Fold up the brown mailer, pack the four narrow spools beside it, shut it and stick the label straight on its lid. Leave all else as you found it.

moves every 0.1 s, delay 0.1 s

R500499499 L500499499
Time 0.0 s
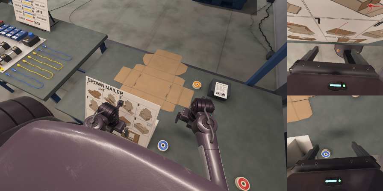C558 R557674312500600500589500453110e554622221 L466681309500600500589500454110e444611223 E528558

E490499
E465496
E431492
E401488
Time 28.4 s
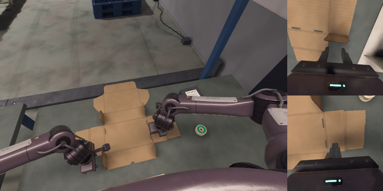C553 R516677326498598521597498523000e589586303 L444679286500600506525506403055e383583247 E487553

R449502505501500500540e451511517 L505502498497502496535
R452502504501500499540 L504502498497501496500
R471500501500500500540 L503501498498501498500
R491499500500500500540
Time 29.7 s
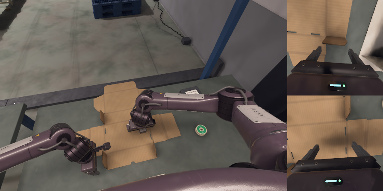C553 R498678328498598520597497523110e571590308 L446679285505600501523500403090e384583247 E487553

R501500499 L501500499
R502500500
hold
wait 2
R488503497 L505502501
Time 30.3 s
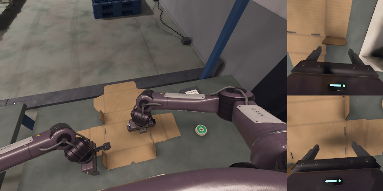C553 R498678328498598520597497523110e572590308 L446680285505600501523500403090e384583247 E487553

R476507495 L510504503
R472509494 L512503504
R473509495 L512502504
R478513495 L513500503
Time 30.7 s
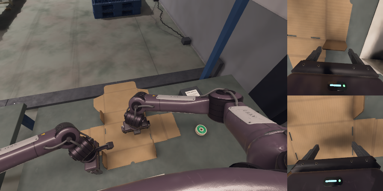C553 R488681326498598520597497523110e561593307 L450681287505600501523500403090e387586251 E487553

R483516495 L513499502
R491514497 L508499501500501500500
R498510499
R501509499 L500499503
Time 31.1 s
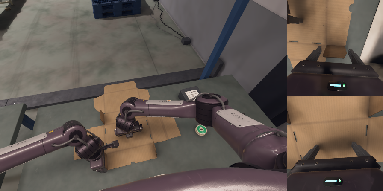C553 R482688325498598520597497522110e555596306 L454681288505600501522500403090e389587253 E487553

R502510499e497500500 L500498507
R502510499 L499493509
L498488509
L496483512
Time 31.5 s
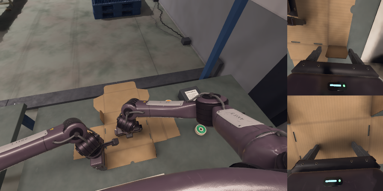C553 R481689326496598520597500523109e555595307 L453679291505600501522500402090e389586256 E487553

L496480516
L495480523
R502509499501500497500 L494482529e502485517
R503509498 L492487534e504481521
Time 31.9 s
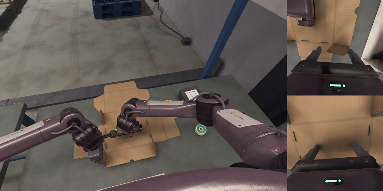C553 R481688326496598521598500522109e555595307 L452671299506600500522499402091e389582261 E487553

L491493538e507487519
L491501538
L492508534
L493513527
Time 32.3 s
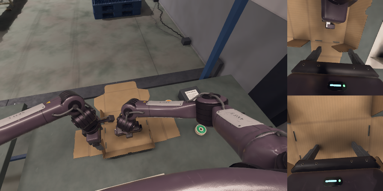C553 R480689326496598521598500522109e555595307 L448668313506600499522498402090e393578268 E487553

L494514520
L497510510
L499505500
L501499489
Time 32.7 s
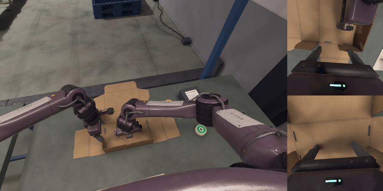C553 R481688326496598521598500522109e555595307 L447671321506600500522499402090e395579270 E487553

L504495479
L505495472
L506497469
L506500470
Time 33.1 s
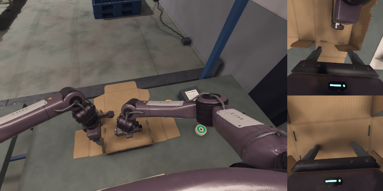C553 R481688326495598521598500522109e555595307 L449668312505600501522499402090e391578265 E487553

L506500475501500500520e493499492
L501491495e496488503
L496482517e501477515
L493486533e507477521
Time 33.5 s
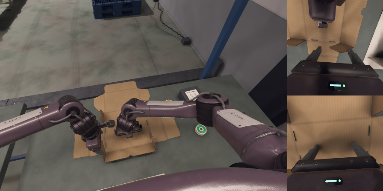C553 R481688326496598521598500522109e556595307 L450665307505600502522500402090e389573266 E487553

L491495541e513487521
L490499544
L490499545
L490500544
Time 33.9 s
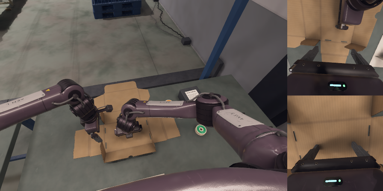C553 R481688326496598521598500522109e555595307 L446663324505600501522500402110e396570274 E487553

L490503542
L493516532
L496529521
L497540509
